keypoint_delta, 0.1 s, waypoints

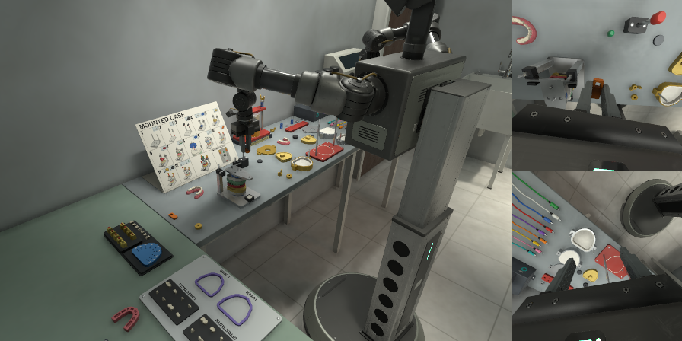R 528 504 1581, 0 100 0, 12 0 -99, 81. L -42 593 1217, 0 100 0, 81 0 59, 17. Base. Camera 755, 0 50 87, 100 0 0

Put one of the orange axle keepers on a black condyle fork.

R501500500500499500500500500 L467490463483500490514499506 B500500500
